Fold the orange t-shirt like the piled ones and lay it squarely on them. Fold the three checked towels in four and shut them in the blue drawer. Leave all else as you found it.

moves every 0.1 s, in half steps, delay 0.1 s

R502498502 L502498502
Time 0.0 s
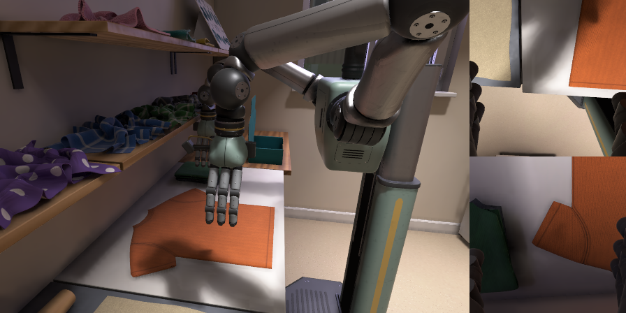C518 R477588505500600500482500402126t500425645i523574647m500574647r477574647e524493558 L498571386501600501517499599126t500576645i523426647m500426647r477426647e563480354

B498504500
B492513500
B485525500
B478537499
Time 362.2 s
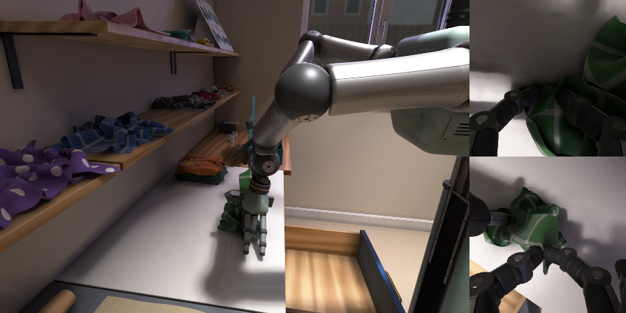C518 R517585471455586478456500590000t500487642i523589640m500501646r477578645e577482545 L511624432479598497483500599012t500516644i523398630m500487646r477398629e530513373

L502506502t500496500m500504500
L502506502t500495500m500505500
Lt500495500m500505500
Lm500505500
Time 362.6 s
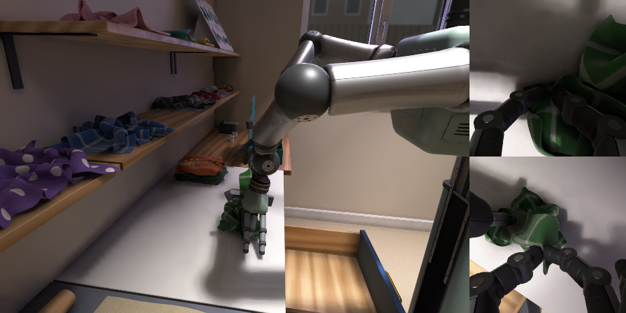C518 R517585471455586478456500590000t500487642i523589640m500501646r477578645e577482545 L511623433479598497484500599003t500512645i523398630m500491647r477398629e531513374

Lt500495500m500505500
Lt500495500m500506500
Lt500494499m500502499
Lt500492496i500500499m500513494r500501501
Lt500479489i500502502m500531481r500505504
Lt500469480i500505504m500545465r500506505
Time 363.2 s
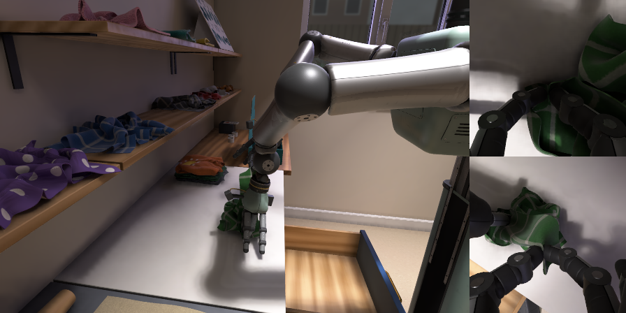C518 R517585471455586478456500590000t500487642i523589640m500501646r477578645e577482545 L511623433479598496484500599001t500510646i523399631m500492648r477398629e531513374

Lt500467478i500506505m500548460r500506505
Li500507505m500547461r500506505
Li500507505r500507505
Lr500507505
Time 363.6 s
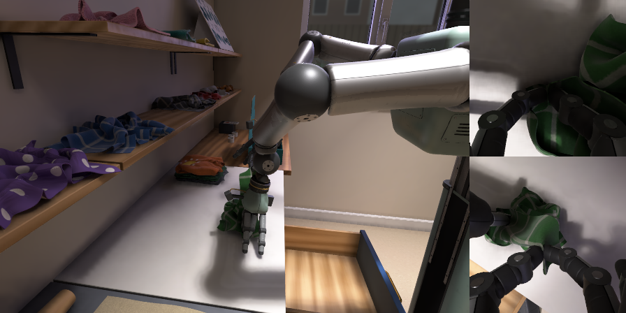C518 R517585471455586478456500590000t500487642i523589640m500501646r477578645e577482545 L511623433479598496484500599000t500509645i523406636m500493647r477405635e531513374

Li500506504r500507504
L502500498r500507504
L501490496r500507504
L501478496r500507504
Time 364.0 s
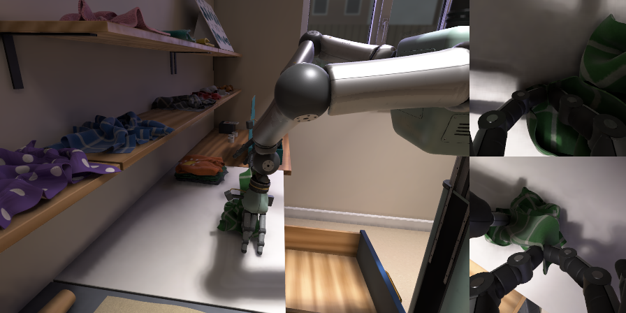C518 R517585471455586478456500590000t500487642i523589640m500501646r477578645e577482545 L511623433479598496484501599000t500509645i523413641m500493647r477413641e531513374

L501468496t500470481m500545465r500506503
L503464495500502502500t500475485i500502501m500539473r500506503e498474492
L501460494500504502500t500480490i500504502m500532481r500506503e498470492
R502500498 L498460490499506504500t500484492i500503501m500527485r500504502
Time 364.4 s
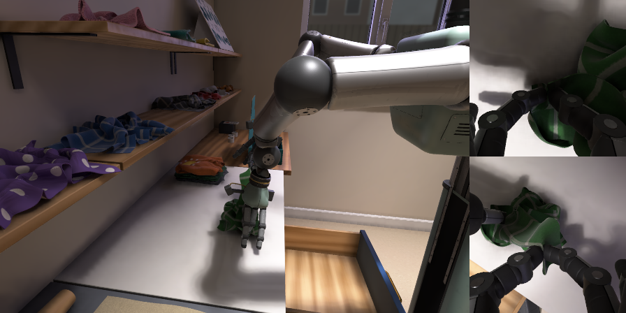C518 R517585471455586478456500590000t500487642i523589640m500501646r477578645e577482545 L511618432479598496484500599000t500510645i523415642m500493647r477421645e530509372

L495462487499508506500i500502501r500502500
L493460485500510508500t500483492i500502501r500500499
L494462483499510506500i500502501r500499499
L492466483499510506500r500498499
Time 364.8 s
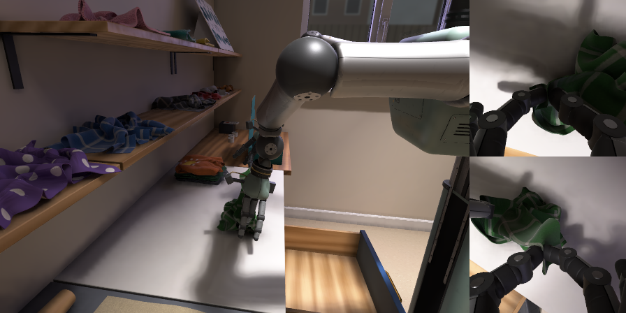C518 R517585471455586478456500590000t500487642i523589640m500501646r477578645e577482545 L509609430474597497490500600000t500510645i523418644m500493647r477425646e530503369

L493470485499508506500
L493476487499506504500i500501500
L496484491499504504500
L499492494i500501500r500499500
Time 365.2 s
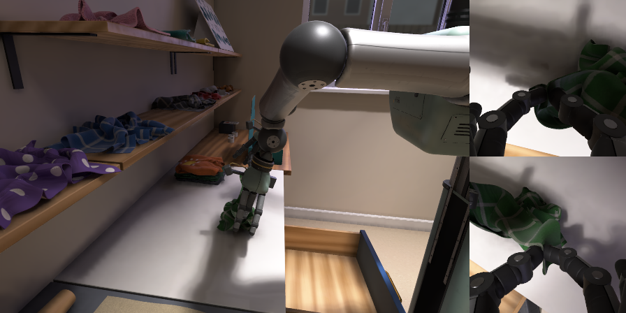C518 R517585471455586478456500590000t500487642i523589640m500501646r477578645e577482545 L507603426470595498496500600000t500510645i523420645m500493647r477423645e531498364

Li500502501
L502498498
hold
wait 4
L500490498500502502500
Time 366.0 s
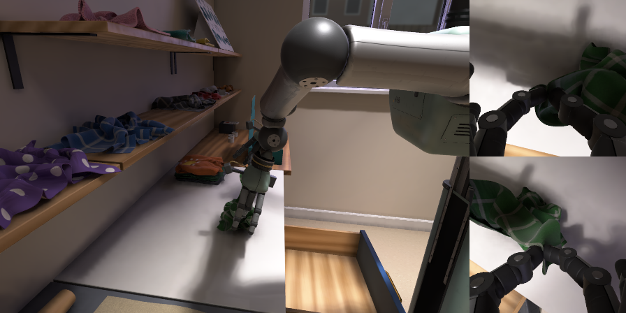C518 R517585471455586478456500590000t500487642i523589640m500501646r477578645e577482545 L507602426469595498497501600000t500510645i523422646m500493647r477422645e531497364

R500496500 L499482494501504504500
R500492498500498500500 L498472490501504506500
R500488498 L497464488501504506500
R498484498 L495456487500506508500
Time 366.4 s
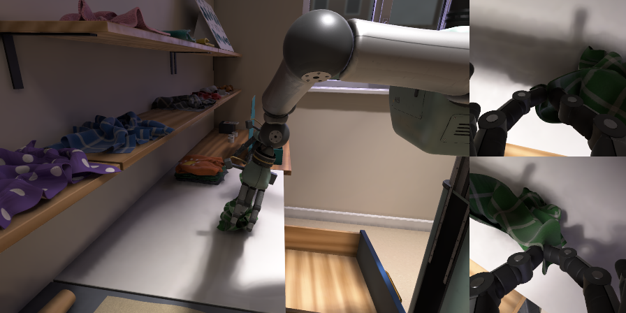C518 R516584471455587477455500589000t500487642i523589640m500501646r477578645e577482545 L506598424466594500499500600000t500510645i523423646m500493647r477422645e531495361

R498480498500500502500 L495452485500506508500
R498478498 L495450487500506508500
R498476498 L495450487500506510500
R497474497500498500500 L495448487500508510500e510468481
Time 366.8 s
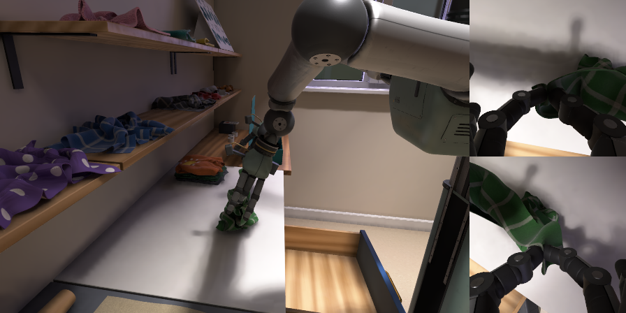C518 R515580471455586477455500589000t500487642i523589640m500501646r477578645e578480545 L505587422460592501504500600000t500510645i523423646m500493647r477422645e533489356

R495470497 L493448487500508510500e512466479
R495468497498498502500 L495446489500506510500
R495468497 L496446491500504510500
R495462497498498502500 L494444493502504510500
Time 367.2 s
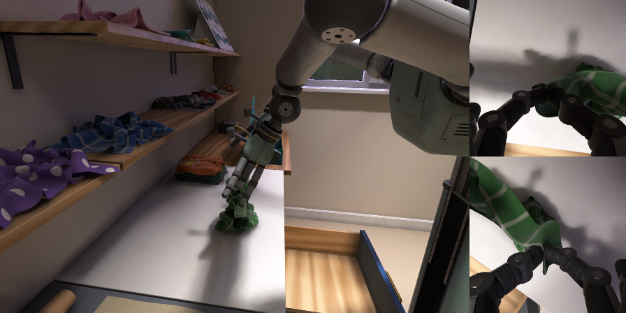C518 R514574470454586476454500589000t500487642i523589640m500501646r477578645e579477545 L503576419453588504509501600000t500510645i523422646m500493647r477422645e535482351

R495456497499496504500 L494442491502504510500
R495452497499496504500 L496440491502504510500
R495446497497498505500 L496440493500504510500e517468482
R493440495497498505500 L494438493501504512500e523450485
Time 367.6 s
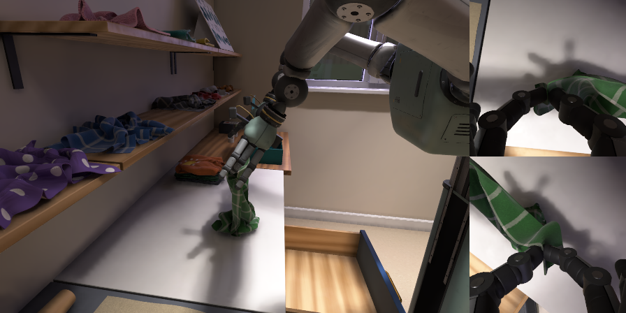C518 R512564470453584474452500588000t500487642i523589640m500501646r477578645e582473546 L501563417447584507512500599000t500510645i523423646m500493647r477422645e539476346

R493438495497496505500 L494438493501504512500e526450486
R493436495499496504500 L496438493503504512500e525462482
R493436495499496504500 L496440493503504512500
R493434495497496505500e518474498 L494438493503504512500
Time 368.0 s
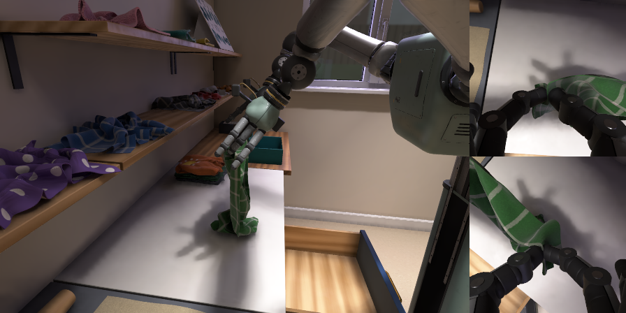C518 R510550469450582471449500586000t500487642i523589640m500501646r477578645e586468547 L500550416440579509515500599000t500510645i523423646m500493647r477422645e544466343

R495440497 L495440495500504510500
R495442497499498504500 L497440495500504510500
R495444497497498505500 L497440497502504510500e528470486
R496444499497498505500 L497442497502502508500e532460489
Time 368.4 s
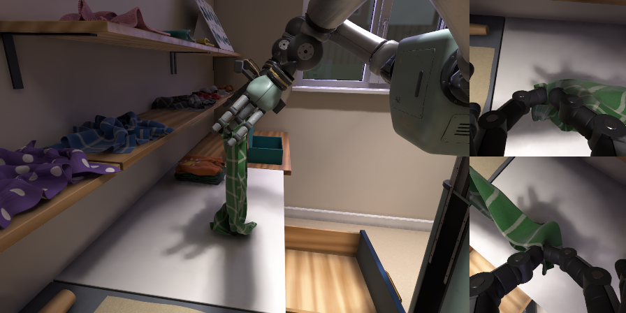C518 R508537468448580469448500585000t500487642i523589640m500501646r477578645e590463547 L498537415434574512519501598000t500510645i523423646m500493647r477422645e549461338

R500446498498496502500 L497442497502502508500e528470488
R497444497498496502500 L497442495502502508500e523480485
R497446497499498504500 L497444495502502508500
R497446497499498504500 L497444497502502508500
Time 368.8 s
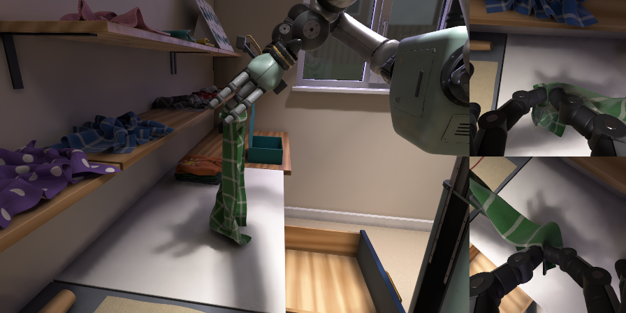C518 R507526468447578466446500584000t500487642i523589640m500501646r477578645e594459548 L497524414430570514520500598000t500510645i523423646m500493647r477422645e556454335

R498446498497498503500 L497444497502502508500
R498446498497498503500 L499444496502502508500
R500446498499498504500 L500444498502502508500
R502450498499498504500 L500448498502502508500
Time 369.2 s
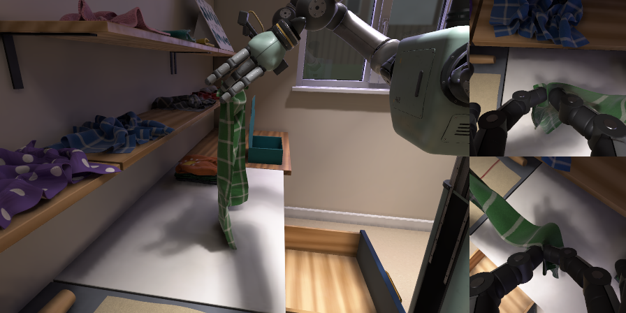C518 R506514467446576464445500583000t500487642i523589640m500501646r477578645e597457547 L496512413426566516522500598000t500510645i523423646m500493647r477422645e560452332

R500454498498498502500e511484495 L500454498502502508500
R502466500498498502500 L500464498501502506500
R502476500 L500474498
R502488500 L502486500500500502500
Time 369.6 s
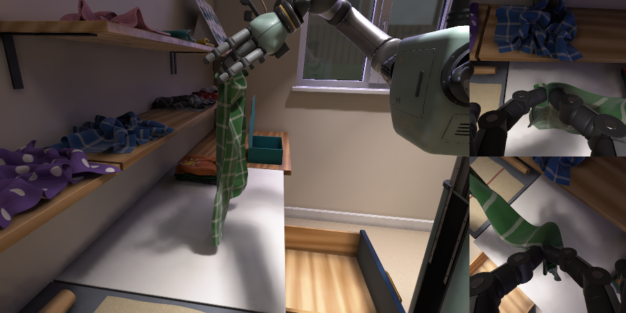C518 R506505467445574463444500583000t500487642i523589640m500501646r477578645e599453547 L496503413424562518523500597000t500510645i523423646m500493647r477422645e563450330

hold
R502498500
hold
hold
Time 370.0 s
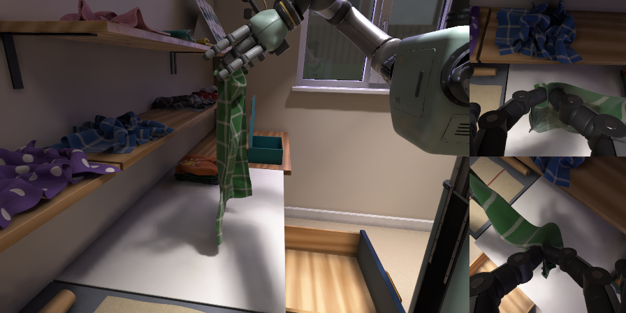C518 R506504467445574462444500583000t500487642i523589640m500501646r477578645e599453546 L496502413423562518523500597000t500510645i523423646m500493647r477422645e564450329

hold
hold
hold
hold
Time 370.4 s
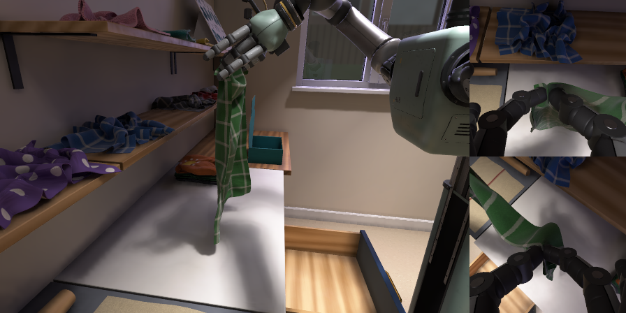C518 R506504467445574462444500583000t500487642i523589640m500501646r477578645e599453546 L496502413423562518523500597000t500510645i523423646m500493647r477422645e564450329

hold
hold
hold
hold
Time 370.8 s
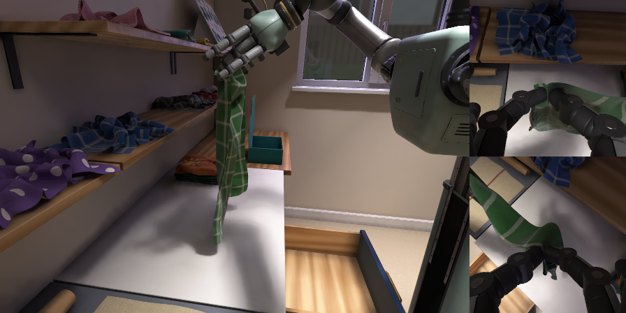C518 R506504467445574462444500583000t500487642i523589640m500501646r477578645e599453546 L496502413423562518523500597000t500510645i523423646m500493647r477422645e564450329

hold
hold
hold
hold
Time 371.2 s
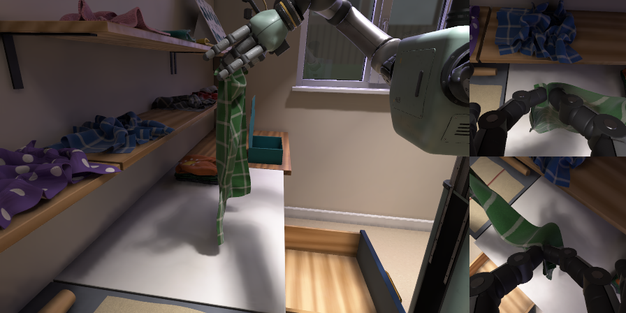C518 R506504467445574462444500583000t500487642i523589640m500501646r477578645e599453546 L496502413423562518523500597000t500510645i523423646m500493647r477422645e564450329

hold
hold
hold
hold
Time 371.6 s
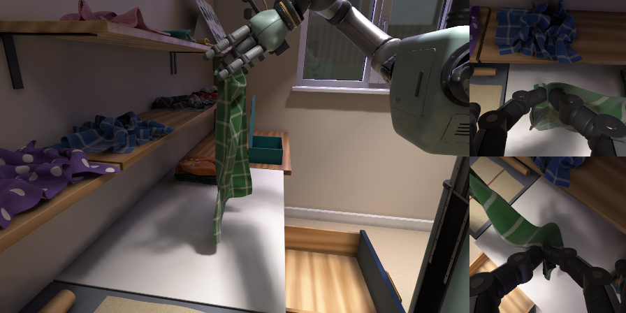C518 R506504467445574462444500583000t500487642i523589640m500501646r477578645e599453546 L496502413423562518523500597000t500510645i523423646m500493647r477422645e564450329

hold
hold
hold
hold
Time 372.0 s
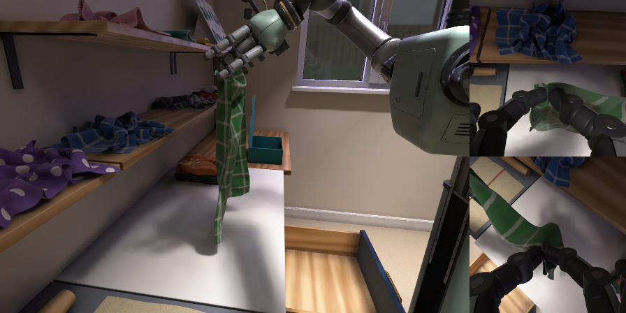C518 R506504467445574462444500583000t500487642i523589640m500501646r477578645e599453546 L496502413423562518523500597000t500510645i523423646m500493647r477422645e564450329

hold
hold
hold
R498498498502498502500 L498500498
R491500498505496505500 L492500493
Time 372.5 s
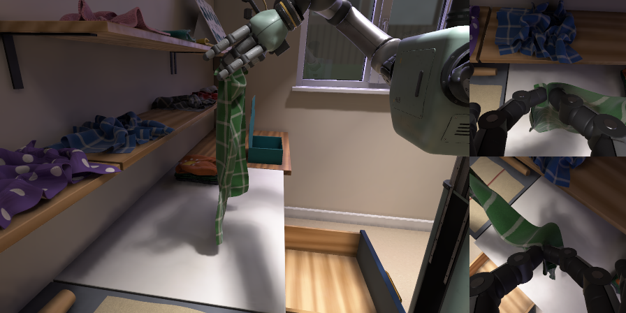C518 R506504467445574463443500582000t500487642i523589640m500501646r477578645e599453546 L496502413423562518523500597000t500510645i523423646m500493647r477422645e564450329

R485502495510494508500 L483498489500498500500e500502498
R480504492512494510500 L479498488
R476504493514492509500 L475498487500498500500
R474506493517492511500 L472498486500496500500
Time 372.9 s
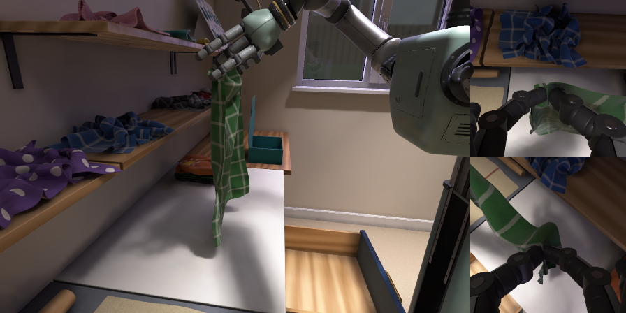C518 R501505466442574466440490580000t500488642i523589640m500501646r477578645e597452544 L491503411423562517522500598000t500510645i523423646m500493647r477422645e563451329

R474506493517492513500 L470496486500496502500
R474506493517492513500 L472498486500496502500
R476506493517492513500 L473498488500496500500
R476508493517492511500 L473498488
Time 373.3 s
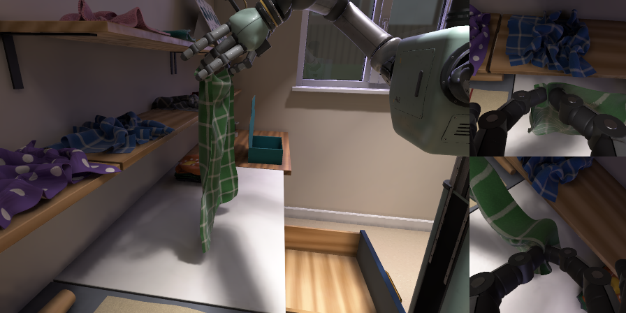C518 R495507464438573472437475573000t500489642i523589640m500501646r477578645e593450539 L484503408423562515519500598000t500510645i523423646m500493647r477422645e562453328

R474508493516494509500 L471502488
R474508495518498506500 L471504488
R474510495518498506500m500459463 L473506490
R476510493518498506500 L473506490500498502500
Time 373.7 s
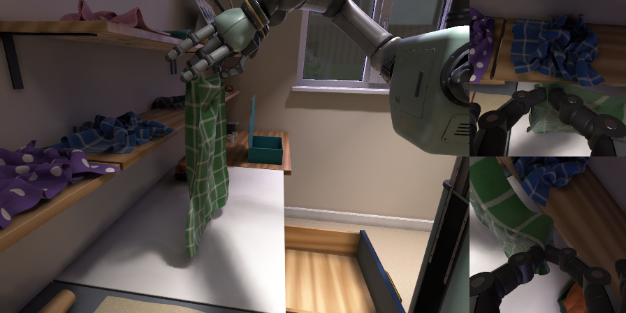C518 R488509463434572479436462567000t500489642i523589640m500501645r477578645e589448532 L477503405423562514519500598000t500510645i523423646m500493647r477422645e561455327

R478510495516498507500 L474506491
R483508496514498507500 L478508493
R487506499511500506500 L485506495
R491504498509500504500 L489504498
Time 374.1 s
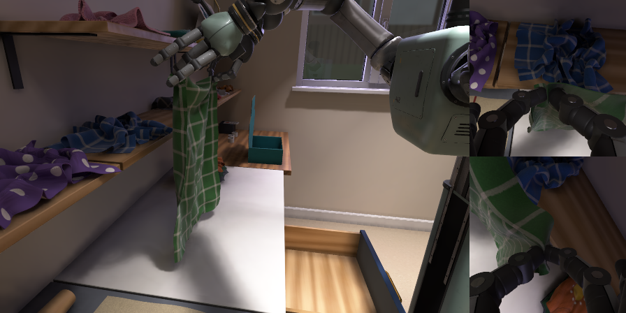C518 R483512462431571486437451561000t500488642i523589640m500501645r477578645e585447525 L471505403422562514518500598000t500510645i523423646m500493647r477422645e559457327

L496502499
R500500502
R503498503500500500500
hold
